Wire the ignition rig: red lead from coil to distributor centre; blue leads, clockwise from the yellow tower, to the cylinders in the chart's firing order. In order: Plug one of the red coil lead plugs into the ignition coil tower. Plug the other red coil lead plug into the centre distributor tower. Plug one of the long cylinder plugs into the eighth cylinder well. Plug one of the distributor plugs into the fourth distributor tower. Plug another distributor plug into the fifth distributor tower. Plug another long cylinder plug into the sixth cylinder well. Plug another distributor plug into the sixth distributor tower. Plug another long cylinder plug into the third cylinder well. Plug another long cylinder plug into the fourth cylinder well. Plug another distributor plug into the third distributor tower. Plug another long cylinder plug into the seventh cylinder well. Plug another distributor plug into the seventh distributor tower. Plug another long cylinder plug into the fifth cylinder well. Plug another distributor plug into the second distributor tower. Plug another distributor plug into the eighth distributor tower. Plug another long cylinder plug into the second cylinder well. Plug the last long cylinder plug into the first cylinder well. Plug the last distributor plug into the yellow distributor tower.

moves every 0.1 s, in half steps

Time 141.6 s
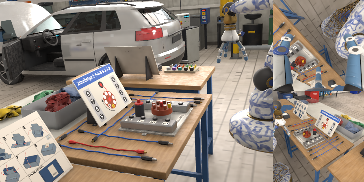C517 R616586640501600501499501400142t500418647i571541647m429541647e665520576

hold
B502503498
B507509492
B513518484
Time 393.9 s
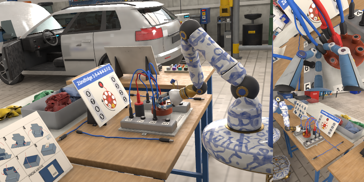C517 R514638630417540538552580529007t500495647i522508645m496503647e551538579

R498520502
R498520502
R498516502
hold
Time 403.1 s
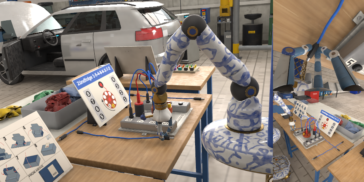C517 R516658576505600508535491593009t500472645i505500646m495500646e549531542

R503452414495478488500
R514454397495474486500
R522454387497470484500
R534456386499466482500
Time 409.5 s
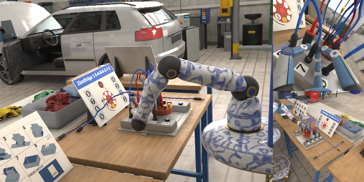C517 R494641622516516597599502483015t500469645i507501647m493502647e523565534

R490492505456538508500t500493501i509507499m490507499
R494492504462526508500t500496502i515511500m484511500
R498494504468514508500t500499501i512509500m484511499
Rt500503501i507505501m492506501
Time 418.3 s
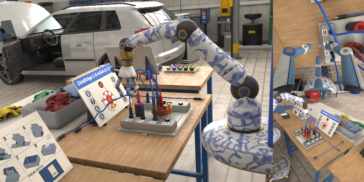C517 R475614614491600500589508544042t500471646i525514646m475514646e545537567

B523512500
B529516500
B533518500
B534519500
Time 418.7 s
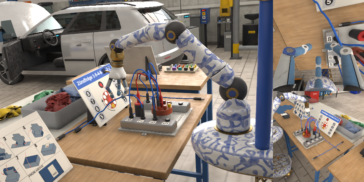C517 R461614613491600500589508544042t500471646i525514646m475514646e532537566

B532517501
B527515500
B520511500
B511506500
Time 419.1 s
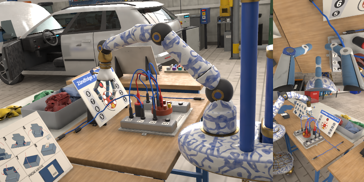C517 R447614612491600500589508544042t500471646i525514646m475514646e518537565

hold
hold
hold
hold
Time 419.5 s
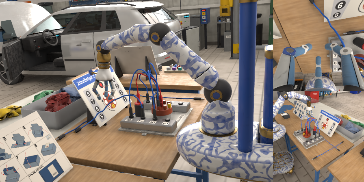C517 R447614611491600500589508544042t500471646i525514646m475514646e517537565

hold
R506498508
R511500519
R518500535
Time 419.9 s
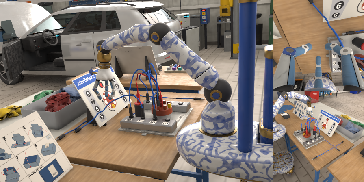C517 R448614613491600500589508544042t500471646i525514646m475514646e518537566

R525500547
R531502554
R531506554
R525518549
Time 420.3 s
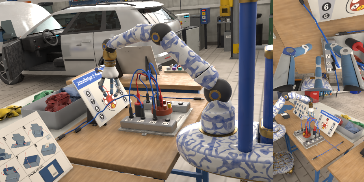C517 R453614623491600500589508544042t500471646i525514646m475514646e519538571

R520532539
R509542523
R502544506
R498536500
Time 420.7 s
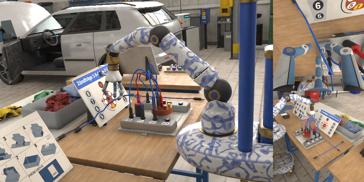C517 R456623630491600500589508544042t500471646i525514646m475514646e518541575

R498522498
R498510500
hold
hold
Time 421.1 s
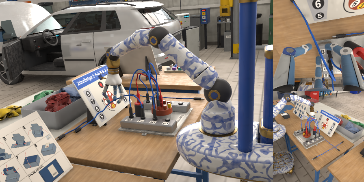C517 R456626630491600500589508544042t500471646i525514646m475514646e517542575

hold
Rt500504500i496498500m504498500
hold
Rt500504500i496498500
Rt500504500i496498500m504498500
Rt500504500i496498500m504498500
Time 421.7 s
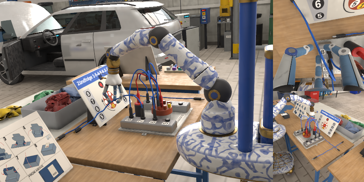C517 R456626630491600500589508544034t500475646i521512646m478512646e517542575

Rt500504500i496498500
Rt500504500i496498500m504498500
Rt500504500i496497500m504498500
Rt500504500i496497500
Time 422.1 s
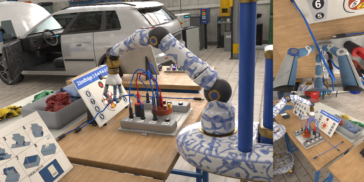C517 R456626630491600500589508544023t500481646i516510646m483510646e517542575

Rt500504500i496497500m504498500
Rt500504500i496498500m504498500
Rt500504500i496498500m504498500
Rt500504500i496498500m504498500
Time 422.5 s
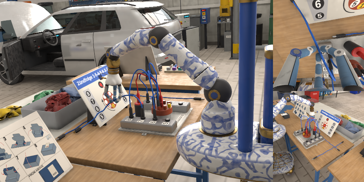C517 R456626630491600500589508544014t500485646i513507647m487508646e517542575

Rt500504500i496497500m504498500
Rt500505500i495497500m504498500
Rt500506500m504497500
Rt500507499i494496499m505497500
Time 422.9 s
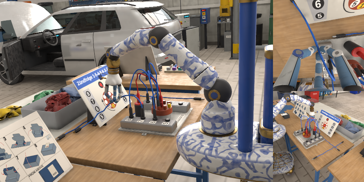C517 R456626630491600500589508544009t500487648i510506648m489506647e517542575

Rt500508498i498499498m506496499
Rt500503498m507496499
Rt500505498i495497498m504498498
Rt500509496i490493495m508495495
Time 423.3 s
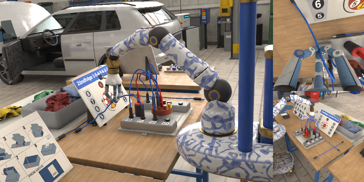C517 R456626630491600500589508544006t500489648i511507648m492504648e517542575

Rt500513494i484490492m513493491
Rt500515492i482489489m517492489
hold
hold
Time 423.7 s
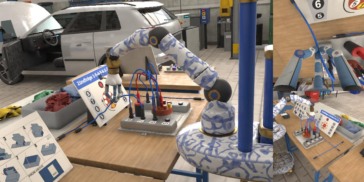C517 R456626630491600500589508544004t500490648i509505647m491502647e517542575

Rm516493490
hold
hold
R500498492500494500500
R499496484500488500500
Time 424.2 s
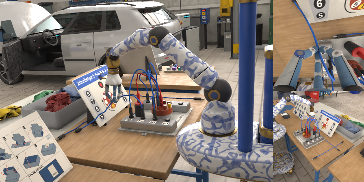C517 R456626629491600500588508546004t500490648i509505647m491502647e518541575

R498492470500478500500
R498490460500468500500
R501492452500462500500
R505492452500462500500
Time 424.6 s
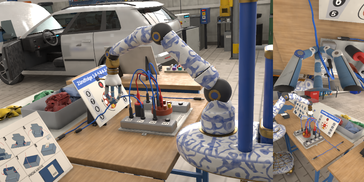C517 R456624620491600498574508567004t500490648i509505647m491502647e520538571

R509496450498462500500
R513498451498460500500
R515502453498460500500
R518504455500462500500
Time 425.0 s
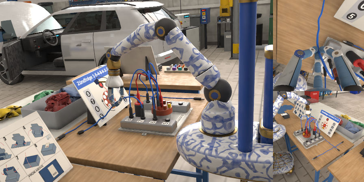C517 R459625609492600495551508586004t500490648i508505647m491502647e524533568

R520506459500466500500
R518506465498470500500
R513504477498478498500
R509502486500486498500
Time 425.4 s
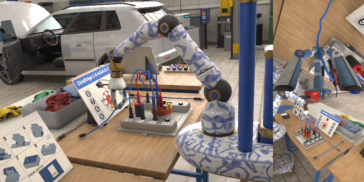C517 R462626602493600494533508594004t500490648i508506647m491502647e527530566

hold
R502500498
R500500500498500500500
R500500500
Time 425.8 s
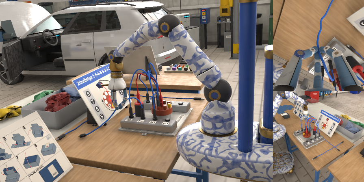C517 R462626602494600493532508595004t500490648i508506647m491502647e528529566

hold
R502500500
R504500494500496500500
R509498488500488500500
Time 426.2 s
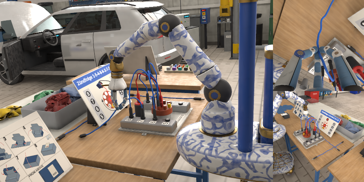C517 R463626601494600493530509595004t500490648i508506647m491502647e528529565

R517498481500478500500
R525498473500472500500
R530500470500468500500
R532498472500466500500
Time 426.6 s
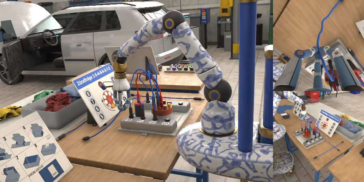C517 R468626595495600492508509599004t500490648i508506647m491501647e532526563

R531498478500468500500
R529498480498474500500
R521500485498482498500
R512500493500488498500
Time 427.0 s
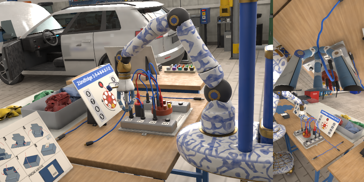C517 R474626591497600491490509599004t500490648i508506647m491501647e537524562

R504500496500494500500
hold
hold
hold
Rt500511494i487491492m514496492
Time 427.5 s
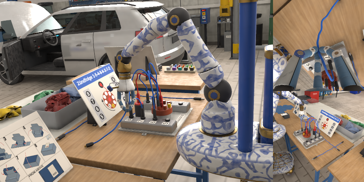C517 R474626591497600491489509599004t500490648i508506647m491501647e537523562

Rt500499497i499498497m502503497
Rt500486498i512506499m489510499
Rt500482499i517509500m484513500
Rt500482500i518509501m482513501
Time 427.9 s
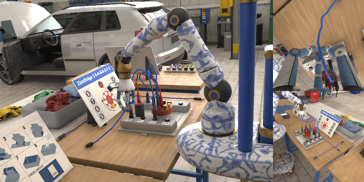C517 R474626591497600491489509599022t500479646i516509646m485508646e537523562

Rt500491501i511506501m489507501
Rt500497500i504502500m496503500
hold
Ri499499500m501500500
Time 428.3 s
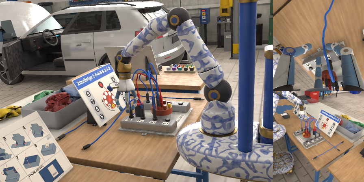C517 R474626591497600491489509599044t500471646i526515647m474515646e537523562

hold
R498498502
R494496504
R488490507
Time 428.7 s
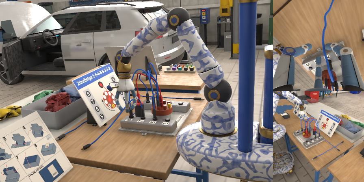C517 R474625591497600491489509599043t500471646i525514647m475515647e537524562

R479484511
R469478514
R461470516
R449466513500502500500
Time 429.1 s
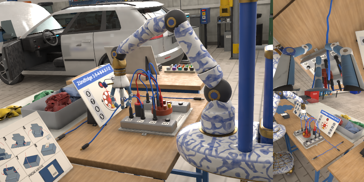C517 R467620595497600491489509599042t500471646i525514647m475515647e534526563

R438468507500508500500
R428480496500522498500
R423496486500544496500
R425508480500562496500
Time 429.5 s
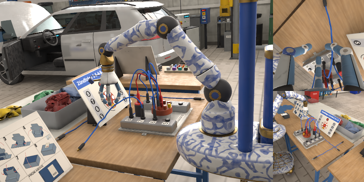C517 R452616594498600491507509599042t500471646i525514647m475515647e523532564

R431518480498570498500
R439524481498574498500
R445528483498574498500
R449532483496574498500
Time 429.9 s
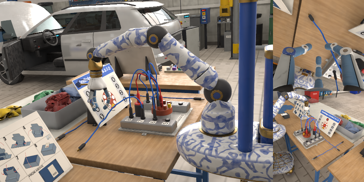C517 R438621590496600492558509581042t500471646i525514647m475515647e513540562

R453536483496574498500
R455540484496574498500
R455544486496574500500
R459552486496572500500
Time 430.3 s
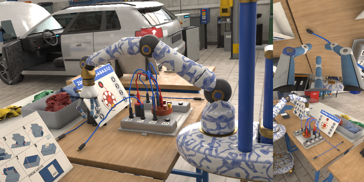C517 R429628587493599491589510544042t500471646i525514647m475515647e504549559

R461562486496570500500
R467566486498560502500
R472564490500542502500
R482552493500522502500
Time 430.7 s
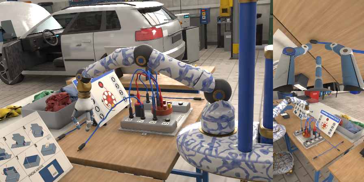C517 R421642584490599493599510498042t500471646i525514647m475515647e498558556

R490536497500508502500
R496520498
hold
hold
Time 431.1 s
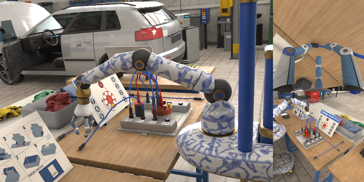C517 R419649584488599494599511491042t500471646i525514647m475515647e496561556

hold
R496502498500496500500
R490508495498492502500
R484518493498484504500
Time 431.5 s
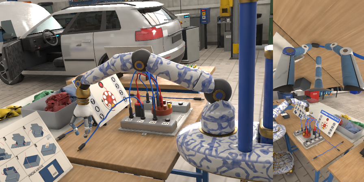C517 R418649583488599493599512494042t500471646i525514647m475515647e496562556

R484526491498474506500
R486530491498474506500
R490530493496478504500
R494522498
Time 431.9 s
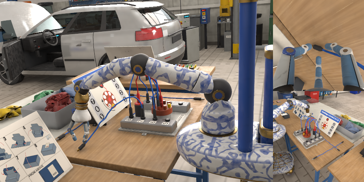C517 R415655581487598488598515512042t500471646i525514647m475515647e494567559

R498514500500496502500
hold
hold
R500500500
hold
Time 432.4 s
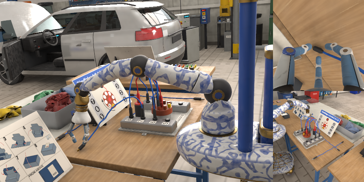C517 R414657581486598488598516513042t500471646i525514647m475515647e494568559

Rt500504501i497498501m495502500
hold
Rt500504501m495502500
Rt500504501i497499501m497502500
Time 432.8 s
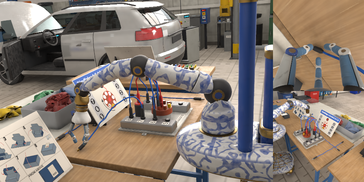C517 R414657581486598488598516513041t500474647i523513648m471517647e494568559

Rt500504501i497499501
Rt500505501i497498501
Rt500506500i496498500
Rt500507499i495497499
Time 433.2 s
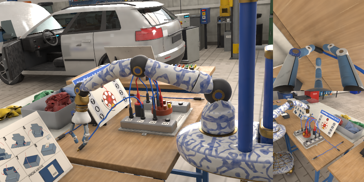C517 R414657581486598488598516513035t500481648i519511649m469518647e494568559

Rt500507498i495497499
Ri495497499
Ri495497499
hold
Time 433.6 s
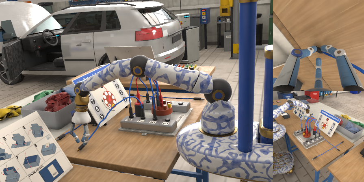C517 R414657581486598488598516513027t500486647i513508647m469518647e494568559

hold
R500504500
R500508500
R500512498
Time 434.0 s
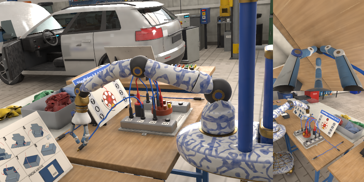C517 R414658581486598488598516513026t500486647i512507647m469518647e494569559

R500518498498502500500
R498520498
R496518498500500502500
R498512498
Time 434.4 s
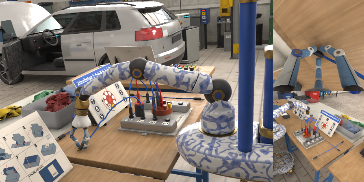C517 R414662580485598488598516513026t500486647i512507647m469518647e493571560

R500506498
R500502500
hold
R500500500
hold
Rt500502500i497498500m502498500
Rt500505500i495497500m504497500
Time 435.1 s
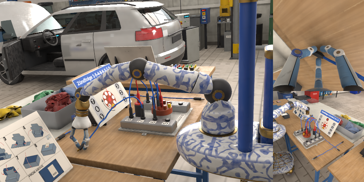C517 R414663580485598488598516513026t500487646i512507647m469518647e493571560

hold
Rt500505500i495497499m504498500
Rt500505500i495497499m505498500
Rt500505500m504498500
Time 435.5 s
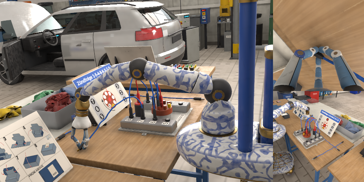C517 R414663580485598488598516513015t500492647i507504647m474515647e493571560

Rm504498500
Rm504497500
Rt500506497i493495496m505497498
Rt500515491i482489487m516491492
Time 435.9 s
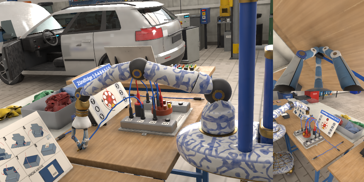C517 R414663580485598488598516513011t500493648i506504648m477513647e493571560

Rt500522485i473483478m526485485
Rt500524483i471482474m528484483
Rt500523484m527484484
hold
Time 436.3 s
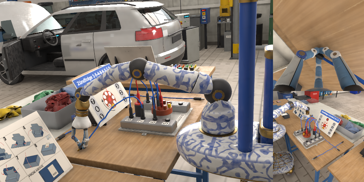C517 R414663580485598488598516513008t500496646i504505647m479513645e493571560

hold
R502490500
R502478498500498498500
R508460494500494498500
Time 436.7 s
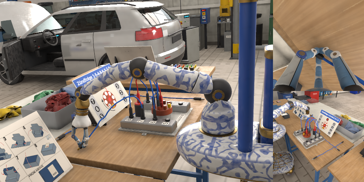C517 R414662580485598488598516513008t500496646i504505647m479513645e493570559

R517444491498490498500
R533428484498482498500
R547420477496474496500
R562414467494468496500e546420499
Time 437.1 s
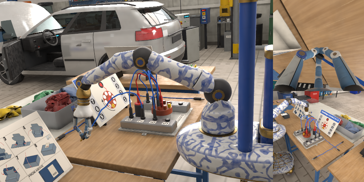C517 R420647576489598485596515526008t500496646i504505647m479513645e499558558

R574414464492462496500
R584416461490458497500
R590420463488458499500
R594422473488456501500
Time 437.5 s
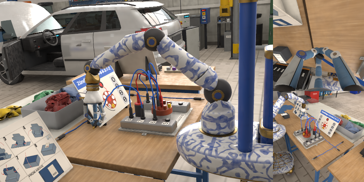C517 R438629568495597476584517551007t500496646i504505647m479513645e513539557

R595422483488452505500
R597422493491448514500
R598424505495446518500
R599430523499442522500
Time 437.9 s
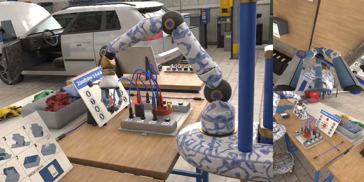C517 R459612566495595470557527577007t500496646i504505647m479513645e532524556

R598438537503436524500
R598452547505436520500
R597466553503436516500
R593480557499438514500
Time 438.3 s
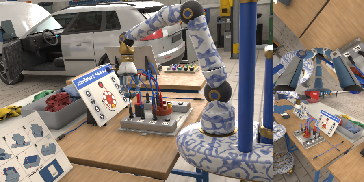C517 R480602575494595470511530595007t500496646i504505647m479513645e550517554

R593488555495440512500
R591490551491442512500
R590492547487442513500
R588492545485446517500
